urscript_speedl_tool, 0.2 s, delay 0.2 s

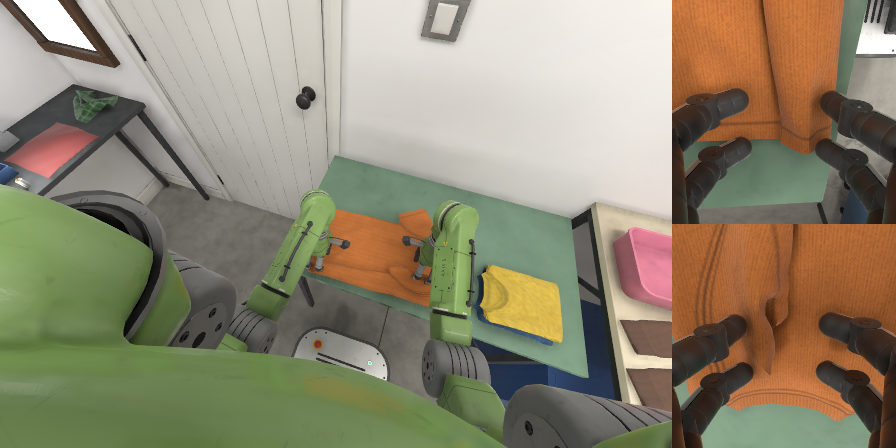R 265 743 256, -4 99 -12, 29 13 95, 45, tips 19 -31 146, 18 30 146, -18 30 146, -18 -30 147. L -55 746 293, -4 99 -11, -30 -12 -95, 44, tips 18 30 146, 18 -30 146, -18 -30 146, -18 30 146. Base. Camera 1563, 0 87 49, 100 0 0

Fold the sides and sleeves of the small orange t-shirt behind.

speedl(in_tool([0.001, 0.003, -0.003, -0.03, 0.01, 0.00]), a=5) # right
rq_move(164) # right
set_thumb([0.000, 0.000, 0.000]) # right
set_index([0.000, 0.000, 0.000]) # right
set_middle([0.000, 0.000, 0.000]) # right
set_ring([0.000, 0.000, 0.000]) # right
speedl(in_tool([0.000, -0.006, 0.002, 0.04, -0.01, 0.00]), a=5) # left
rq_move(166) # left
set_thumb([0.000, 0.000, 0.000]) # left
set_index([0.000, 0.000, 0.000]) # left
set_middle([0.000, 0.000, 0.000]) # left
set_ring([0.000, 0.000, 0.000]) # left
set_base([0.000, 0.000, 0.00])
